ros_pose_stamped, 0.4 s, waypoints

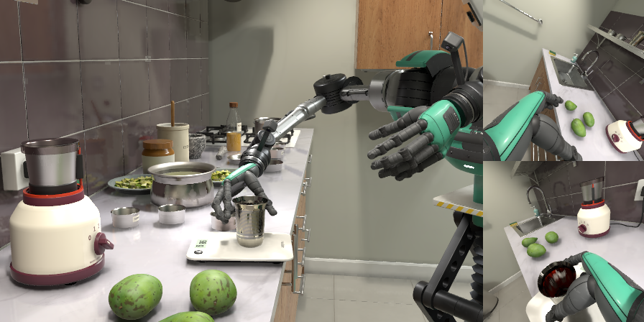R 453 -320 988, 16 74 -65, 98 -20 1, 94, tips 15 -8 124, 24 101 126, 7 101 125, -10 40 66, -22 39 59. L 441 7 1176, 55 -71 -44, -74 -66 15, 96, tips 15 12 123, 21 -106 124, 4 -106 125, -13 -107 122, -28 -104 102. Camera 1128 585 1318, -58 -80 -19, -81 59 0
right_pose: {position: {x: 0.4529, y: -0.3204, z: 0.9884}, orientation: {x: -0.705, y: -0.574, z: -0.325, w: 0.261}}
right_gripper: {position: 0.0942}
right_thumb: {thumb_x: 0.0149, thumb_y: -0.0079, thumb_z: 0.1243}
right_index: {index_x: 0.0241, index_y: 0.1014, index_z: 0.1258}
right_middle: {middle_x: 0.0067, middle_y: 0.1013, middle_z: 0.1253}
right_ring: {ring_x: -0.0099, ring_y: 0.0400, ring_z: 0.0658}
right_little: {little_x: -0.0215, little_y: 0.0387, little_z: 0.0592}
left_pose: {position: {x: 0.4414, y: 0.0071, z: 1.1762}, orientation: {x: 0.789, y: -0.309, z: 0.454, w: 0.275}}
left_gripper: {position: 0.0960}
left_thumb: {thumb_x: 0.0151, thumb_y: 0.0120, thumb_z: 0.1231}
left_index: {index_x: 0.0211, index_y: -0.1056, index_z: 0.1242}
left_middle: {middle_x: 0.0040, middle_y: -0.1062, middle_z: 0.1253}
left_ring: {ring_x: -0.0126, ring_y: -0.1069, ring_z: 0.1215}
left_little: {little_x: -0.0281, little_y: -0.1044, little_z: 0.1022}

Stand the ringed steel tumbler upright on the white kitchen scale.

right_pose: {position: {x: 0.4409, y: -0.3789, z: 1.0485}, orientation: {x: -0.705, y: -0.574, z: -0.326, w: 0.261}}
right_gripper: {position: 0.0947}
right_thumb: {thumb_x: 0.0151, thumb_y: -0.0084, thumb_z: 0.1244}
right_index: {index_x: 0.0241, index_y: 0.1014, index_z: 0.1259}
right_middle: {middle_x: 0.0067, middle_y: 0.1015, middle_z: 0.1253}
right_ring: {ring_x: -0.0099, ring_y: 0.0407, ring_z: 0.0653}
right_little: {little_x: -0.0213, little_y: 0.0388, little_z: 0.0593}
left_pose: {position: {x: 0.4413, y: 0.0069, z: 1.1763}, orientation: {x: 0.789, y: -0.309, z: 0.454, w: 0.275}}
